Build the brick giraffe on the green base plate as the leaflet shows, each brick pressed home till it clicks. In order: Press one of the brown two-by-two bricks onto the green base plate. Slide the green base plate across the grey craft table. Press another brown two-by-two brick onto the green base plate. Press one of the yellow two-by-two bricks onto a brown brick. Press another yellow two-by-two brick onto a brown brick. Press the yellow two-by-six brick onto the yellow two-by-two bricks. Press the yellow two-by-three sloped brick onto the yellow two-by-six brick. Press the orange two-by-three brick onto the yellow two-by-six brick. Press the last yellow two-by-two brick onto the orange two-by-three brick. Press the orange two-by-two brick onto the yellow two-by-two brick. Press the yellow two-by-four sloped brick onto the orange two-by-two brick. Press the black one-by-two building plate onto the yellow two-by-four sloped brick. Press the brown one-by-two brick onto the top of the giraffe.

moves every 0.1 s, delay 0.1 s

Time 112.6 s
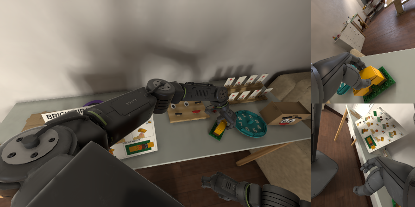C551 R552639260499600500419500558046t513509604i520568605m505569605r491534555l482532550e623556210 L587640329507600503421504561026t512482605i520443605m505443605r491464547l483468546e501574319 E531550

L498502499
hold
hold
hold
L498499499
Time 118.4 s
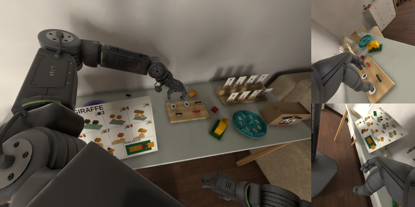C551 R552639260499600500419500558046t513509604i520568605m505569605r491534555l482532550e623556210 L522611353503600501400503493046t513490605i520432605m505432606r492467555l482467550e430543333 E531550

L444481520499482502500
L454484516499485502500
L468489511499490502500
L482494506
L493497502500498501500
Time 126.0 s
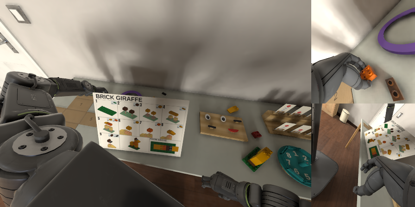C551 R553639260500600500419500558046t513509604i520568605m505569605r491534555l482532550e624556210 L410656393500600500476500403029t513484605i520442606m505443606r492467555l482467550e403564315 E531550

Lt501485497i499506498m499507497r500499498l500500499
Lt502475493i498509497m499511496r500500497l501500498
Lt503474492i499511497m499511496
Li499512497m500512495r500500498l501500498
Lm500513495r500500498l500500498
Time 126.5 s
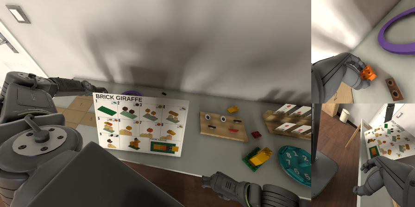C551 R553639260500600500419500558046t513509604i520568605m505569605r491534555l482532550e624556210 L410656393500600500476500403026t513482604i520443605m505443605r492467553l482467548e403564315 E531550

Lr500500498
Lr500500498l500500498
hold
L501491499t502476492i498512496r500500498l500499498
L503477499500501500500
L513466498500506500500
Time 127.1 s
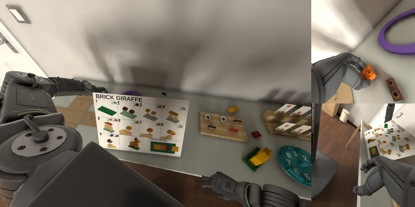C551 R553639260500600500419500558046t513509604i520568605m505569605r491534555l482532550e624556210 L410655393500600500476500403026t513482604i521443605m505443605r492467549l482466545e403563315 E531550

L530460495500513500500r500499499l500499499
L545460492500519500500
L553460490500522500500
L555461488500524500500
L555462485500525500500r499499499l500500499
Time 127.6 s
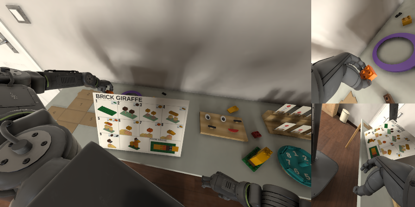C551 R553639260500600500419500558046t513509604i520568605m505569605r491534555l482532550e624556211 L425639391500600500456500410026t513482604i520443605m505443605r492466548l482465544e398556311 E531550

L555462482500525500500
L554462479500525500500
L552462476500525499500
L550462473500525499500
L549462470499525499500
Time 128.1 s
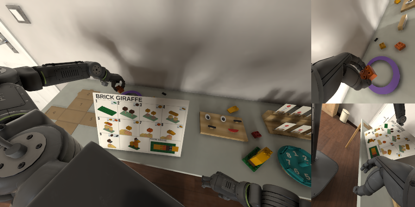C551 R553639260500600500419500558046t513509604i520568605m505569605r491534555l482532550e623556211 L447624384500600501427500432026t513482604i520443605m505443605r491465547l482465543e396554308 E531550

L548463467499525500500
L546463464499526500500
L545463462500526499500
L539466463499523499500
L532472468499519499500
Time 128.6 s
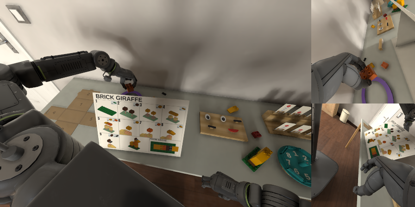C551 R553639260500600500419500558046t513509604i520568605m505569605r491534555l482532550e623556211 L467609370500600501408500462026t513482604i520443605m505443605r491465547l481465543e396552308 E531550

L522481477499513500500
L513489487
hold
hold
L500499498500501499500
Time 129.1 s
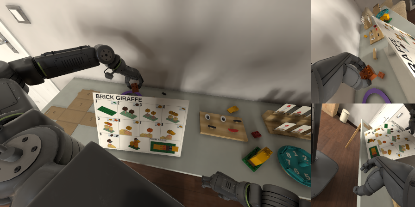C551 R553639260500600500419500558046t513509604i520568605m505569605r491534555l482532550e623556211 L474602363500600500403500476026t513482604i520443605m505443605r491465547l481465543e397551310 E531550

hold
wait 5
L500500499
hold
hold
B504498496
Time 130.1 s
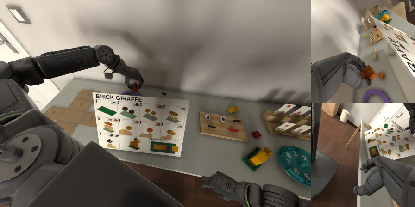C551 R553639260500600500419500558046t513509604i520568605m505569605r491534555l482532550e623556211 L474603363500600500403500476026t513482604i520443605m505443605r491465547l481465543e397551310 E531550

B514492486
B528485472
B539478461
B544475455
B543475457
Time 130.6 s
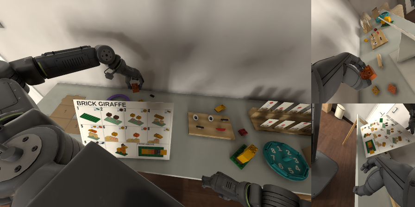C551 R553639260500600500419500558046t513509604i520568605m505569605r491534555l482532550e622556211 L475603363501600500403501476026t513482604i520443605m505443605r491465547l481465543e394552307 E531550

B535480465
B522488478
hold
Lt501476493m499512496r500499500
hold
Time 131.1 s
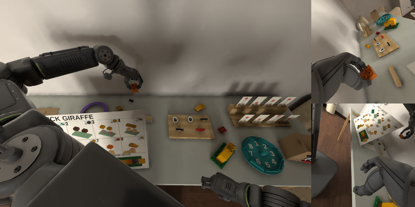C551 R552639259499600500419499558046t513509604i520568605m505569605r491534555l482532550e622556209 L473602362500600500403500476026t513482604i520443605m505443605r491465547l481465543e395551308 E531550

hold
hold
hold
hold
hold
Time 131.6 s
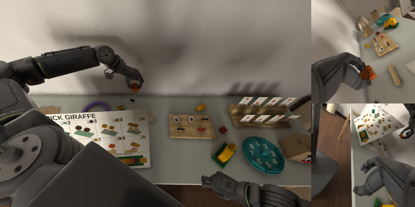C551 R552639260499600500419500558046t513509604i520568605m505569605r491534555l482532550e623556210 L474603363500600500403500476026t512482604i520443605m505443606r491464547l482465543e396551309 E531550

hold
hold
hold
hold
L512502493500503500500
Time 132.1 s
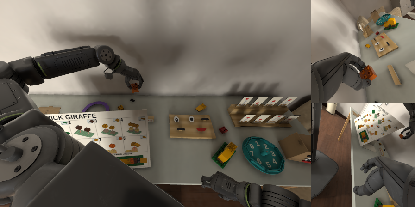C551 R553639260499600500419500558046t513509604i520568605m505569605r491534555l482532550e623556211 L474603363500600500403500476026t512482604i520443605m505443606r491464547l482465543e397551310 E531550

L524505486500507500500
L540509478500511500500
L551512473500513500500
L557513470501515500500
L560513468501516499500
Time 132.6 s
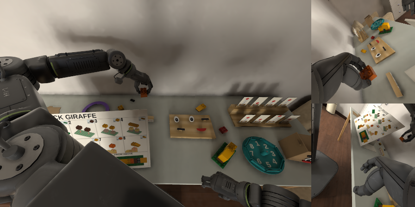C551 R553639260500600500419500558046t513509604i520568605m505569605r491534555l482532550e623556211 L488606356500600500401500489026t512482604i520443605m505443606r491464547l482465543e401552315 E531550

L559513468500516499500e539501532
L559513467500516499500
L559514468500516500500
L559514468500516500500
L559514468500516500500
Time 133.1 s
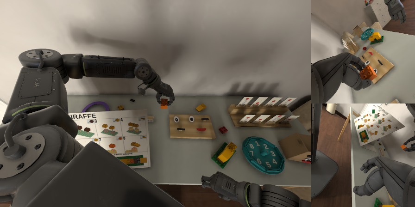C551 R553639260500600500419500558046t513509604i520568605m505569605r491534555l482532550e623556211 L513612343500600500401500512026t512482604i520443605m505443606r491464547l482465543e418553328 E531550

L559514468501516499500e559507522
L559513469501516499500
L559513469501516499500
L559513469500516499500
L559514469500516499500
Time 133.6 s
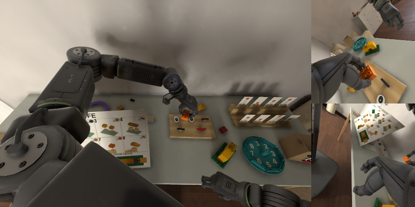C551 R552639260500600500419500558046t513509604i520568605m505569605r491534555l482532550e623556210 L538618330500600501407500536026t512482604i520443605m505443606r491464547l482465543e443556337 E531550

L559514469500516499500e567513499
L559514469500515499500t503475493m500513495e569515493
L559513469501515499500e568514488
L559513469501515499500
L559513469501516499500
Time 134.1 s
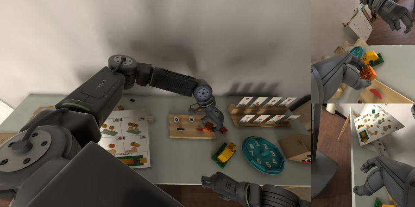C551 R552639260500600500419500558046t513509604i520568605m505569605r491534555l482532550e623556210 L563625317500600500417500556026t512482604i520443605m506443606r491464547l482465543e471562336 E531550

L558514469501516499500
L557515470501515499500
L552518473500514499500
L537522480500510499500
L520524488500506499500e531514470
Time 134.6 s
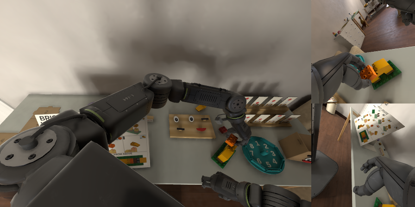C551 R552639260499600500419500558046t513509604i520568605m505569605r491534555l482532550e623556210 L588631304500600500432500573026t512482605i520443605m506443606r491464547l482465543e499571322 E531550

L507519496
hold
hold
hold
hold
hold
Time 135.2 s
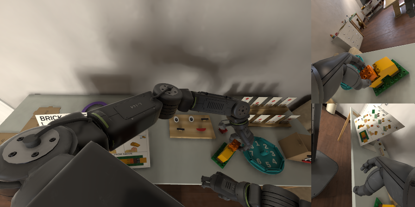C551 R552639260499600500419500558046t513509604i520568605m505569605r491534555l482532550e623556211 L591638302501600500434500576026t512482605i520443605m506443606r491464547l482465543e506575315 E531550

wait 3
L497499500
hold
L497499501
hold
hold
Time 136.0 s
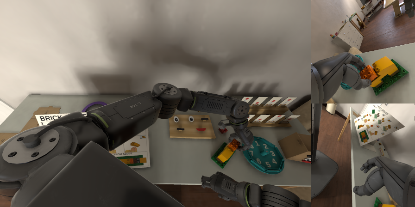C551 R552639260499600500419500558046t513509604i520568605m505569605r491534555l482532550e623556211 L591638303501600501434500575026t512482605i520443605m506443606r491464547l482465543e506575315 E531550

hold
Lt504475492l501501502
hold
Ll501501502
Lt502475492m499512495l501502501
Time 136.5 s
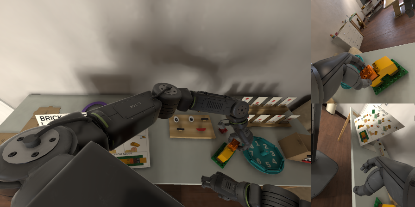C551 R552639260499600500419500558046t513509604i520568605m505569605r491534555l482532550e623556211 L591638303501600501434500575026t514482605i520443605m506444606r491464548l482466544e506575315 E531550

Ll501502501
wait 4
L498501497500503500500
L498504496500505501500
L498504495500505501500
L498502497
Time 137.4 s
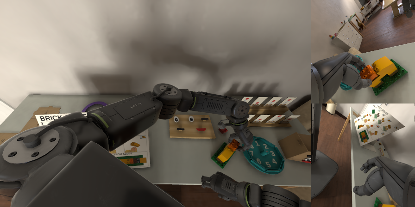C551 R552639260499600500419500558046t513509604i520568605m505569605r491534555l482532550e623556210 L591638302501600500436500577026t514482604i520443605m505444605r491464548l483468545e507575314 E531550

hold
L498500499
L498501500
L498502500
hold
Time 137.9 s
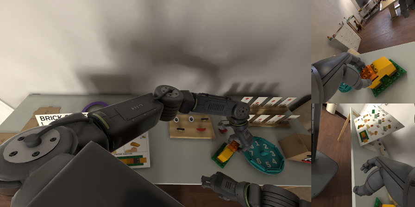C551 R552639260499600500419500558046t513509604i520568605m505569605r491534555l482532550e623556211 L591639302500600500438500579026t514482604i520443605m505444605r491464548l483468545e507576313 E531550

L498502499
hold
hold
hold
L499502499t500483496i499506498m500507497r500502507l500499504
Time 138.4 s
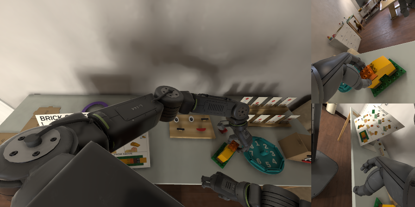C551 R552639260499600500419500558046t513509604i520568605m505569605r491534555l482532550e623556211 L590640302500600500438500579026t514482604i520443605m505444605r491464548l483468545e507576313 E531550

L499504500t502468489i498513496m499514494r500502505l500498502
L498505500t504457480i497519493m499520490r500500502l500498500
L498506499r500500498l501500498
L499508499t504458480l500500498
L499509500r500500498l500500498
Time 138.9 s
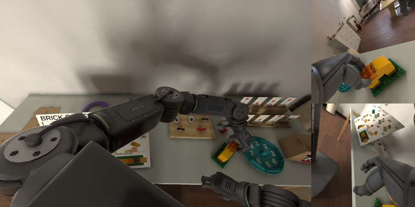C551 R553639260499600500419500558046t513509604i520568605m505569605r491534555l482532550e623556211 L591641302500600501438500579025t513482605i519443605m505444605r491465551l482467546e508577313 E531550

L499510500r500499498
L499509500
hold
Lr500499498l500499499
hold
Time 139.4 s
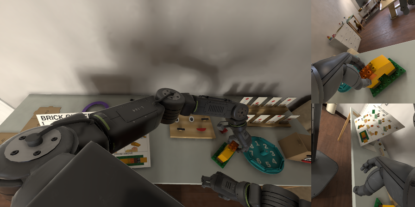C551 R553639260500600500419500558046t513509604i520568605m505569605r491534555l482532550e623556211 L591642302500600500438500579025t513482605i519444604m505444604r492464548l482466544e509577312 E531550

hold
L499503500t502477493i499510497m500510496
L498499500t500499500i500500501m500501500r500501501l500501501
L498498500t500501500i500499500m500499500
Lt500501500i500498500m500499500r500500501
Lt500501500m500498500
L498499499t500502500i500498500m500498500
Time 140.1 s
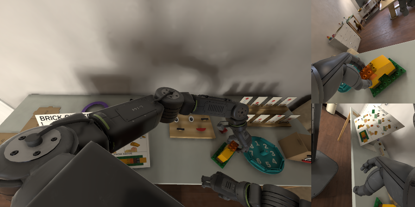C551 R552639260499600500419500558046t513509604i520568605m505569605r491534555l482532550e622556211 L590641302500600500438500579030t514484605i519442605m505443605r492465548l481467544e507577312 E531550

Lt499507499i500491500m500491500r500500502l501500501
Li500489500m500490500
Li501492500r500502503l501501504
Lt500501500i501498500r500502503
Lr500501503
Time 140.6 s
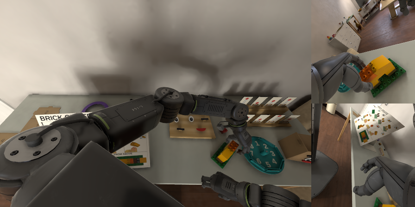C551 R552639260499600500419500558046t513509604i520568605m505569605r491534555l482532550e623556211 L590641302500600500438500579046t513491604i519431605m506432605r492465550l482467546e507577313 E531550

Lr500501502l500500502
L498491500t500503500i500496500m500496500r500500502
L498478500r500500502
L494465507500497500500l500500501
L487460517500491500500e478474528
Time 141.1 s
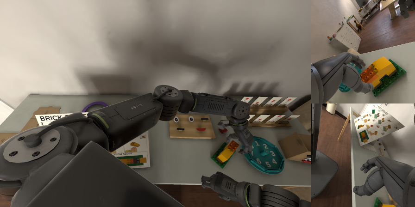C551 R552639260499600500419500558046t513509604i520568605m505569605r491534555l482532550e623556211 L590637302500600501438500579052t513493604i520428605m506428605r492467555l482468549e507576314 E531550

L479466529500484500500e467475534
L472481537500479499500
L469495541500476500500
L469502543500476500500
L469504544499476500500
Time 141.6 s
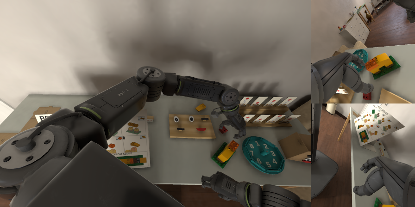C551 R552639260499600500419500558046t513509604i520568605m505569605r491534555l482532550e623556210 L581627315500600501420499560053t513494604i520428605m506428605r492466555l482468550e494567327 E531550

L469504544499476500500
L469505544500475500500e464493514
L469505544500475500500e467490512
L469504544500475499500
L469504544500476500500
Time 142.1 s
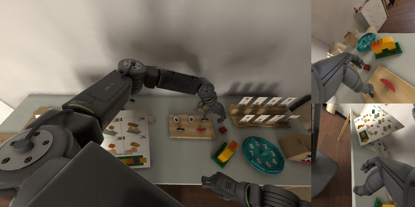C551 R552639260499600500419500558046t513509604i520568605m505569605r491534555l482532550e623556210 L569630334500600500404500528053t513494604i520428605m506428605r492466555l482468550e478565334 E531550

L469504544500476500500
L469505543500476500500
L469505543500475500500e477492504
L469504543501475500500e482492504
L469504542501476500500e483491503
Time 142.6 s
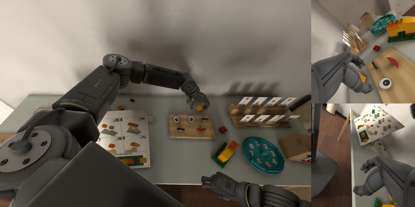C551 R552639260499600500419500558046t513509604i520568605m505569605r491534555l482532550e623556210 L556632353500600500400500492053t513494604i520428605m506428605r492466555l482468550e466562337 E531550

L468504540501476500500e483495502
L466504537500476500500
L464504533500475500500
L462505529500475500500
L461505525501475500500
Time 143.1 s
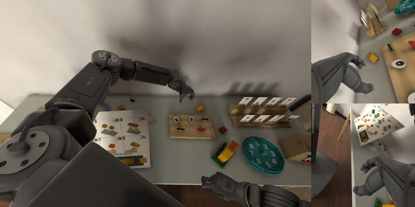C551 R552639260499600500419500558046t513509604i520568605m505569605r491534555l482532550e623556210 L542634370500600500410500457053t513494604i520428605m506428605r492466555l482468550e457560338 E531550

L459504520501475500500
L458504516500475500500
L455504512500475500500e471502496
L453505508500476500500e470502495
L452504504500476500500
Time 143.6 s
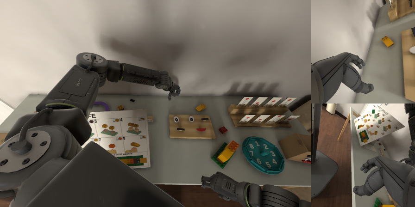C551 R552639260499600500419500558046t513509604i520568605m505569605r491534555l482532550e623556210 L525636378500600500431500428053t513494604i520428605m506428605r492466555l482468550e445561337 E531550

L450504500500475500500
L448504498500475500500
L447505495500475500500
L447505494500476500500
L447505493500476500500
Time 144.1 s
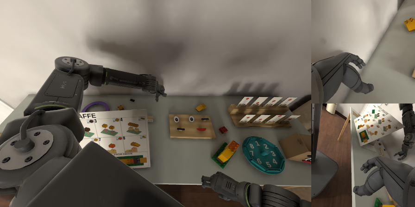C551 R552639260499600500419500558046t513509604i520568605m505569605r491534555l482532550e623556210 L503638378500600500461500408053t513494604i520428605m506428605r492466555l482468550e430562333 E531550

L447504493500475500500e472498487
L447505493500475500500
L447504493500475501500
L447505493500476501500
L447505493500476501500
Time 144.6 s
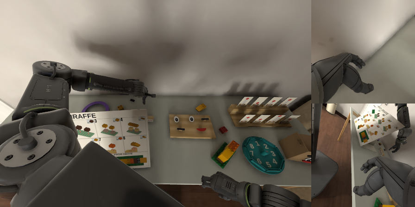C551 R553639260499600500419500558046t513509604i520568605m505569605r491534555l482532550e623556210 L481640375501600501496501400053t513494604i520428605m506428605r492466555l482468550e418562327 E531550

L447505493500476500500
L446504493500475500500
L446504493499475500500
L447504493499475500500
L448505493500476501500
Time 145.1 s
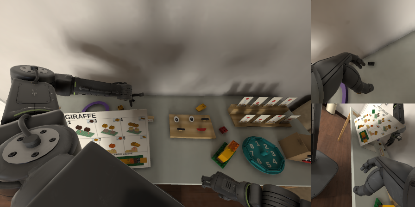C551 R553639260499600500419500558046t513509604i520568605m505569605r491534555l482532550e623556210 L458643373501600500532500405053t513494604i520428605m506428605r492466555l482468550e408561320 E531550

L455508494500479501500
L467514495500485501500
L480514497500491500500
L490510498
L497504499500498500500
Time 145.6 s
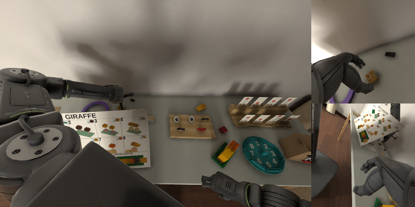C551 R553639260500600500419500558046t513509604i520568605m505569605r491534555l482532550e624556211 L443647371500600500554500416053t513494604i520428605m506428605r492466555l482468550e403561316 E531550

hold
hold
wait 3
L502499498
hold
hold
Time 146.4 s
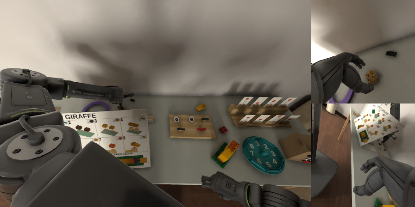C551 R553639260500600500419500558046t513509604i520568605m505569605r491534555l482532550e623556210 L442648371500600500555500417053t513494604i520428605m506428605r492466555l482468550e403561316 E531550

hold
hold
L499507500t500493500i500506500m500505500
L498516501e508503507
L498521501i500506500
L499520500t500495500i500505500m500504500
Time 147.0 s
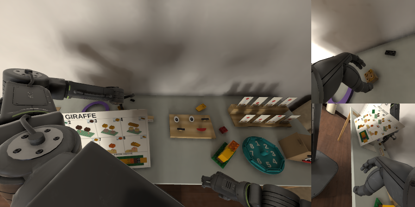C551 R553639260500600500419500558046t513509604i520568605m505569605r491534555l482532550e623556211 L442650371500600500555500417045t513489604i520432605m506431605r492466555l482468550e404562317 E531550

L500514499i500505500m500504500
Lt500497500i500505500m500504500
Lt500497500i500504500m500504500
Lt500497500i500504500m500504500
Lt500496500i500504500m500504500
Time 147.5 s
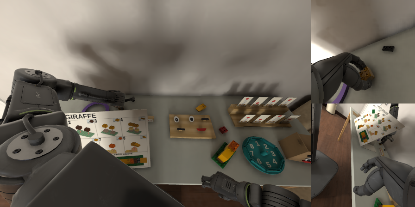C551 R553639260500600500419500558046t513509604i520568605m505569605r491534555l482532550e623556210 L442656371500600500555500417034t513484604i520439605m506437605r492466555l482468550e407563319 E531550

Li500504500m500504500
Lt500501500i500499500m500504500
Lt499500500i499500500m500499500
Lt501490498i499504499m500502499l500499499
Lt502480496i499509498m499506498r500500498l501500498
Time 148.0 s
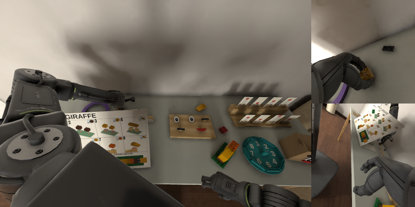C551 R553639260500600500419500558046t513509604i520568605m505569605r491534555l482532550e623556210 L442656371500600500555500417030t513484604i520441605m506441605r492466555l482468550e407563319 E531550

Lt502476493i499513497m499511496
Lr500500497l501500498
Li498514496m500512496l501500498
Lt502478493r500500498
Lr500500498l500500498
hold
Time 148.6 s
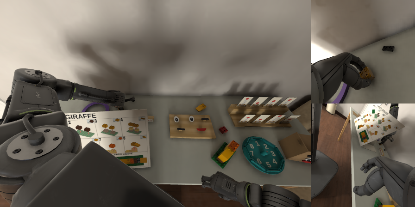C551 R553639260500600500419500558046t513509604i520568605m505569605r491534555l482532550e623556211 L442656371500600500555500417026t513480604i520442605m505441605r492467552l483467547e407563319 E531550

L501492500r500500498l500500498
L503479500500501500500
L513473501500506500500r500499498l500499498
L528475502500513500500
L542483504500519500500
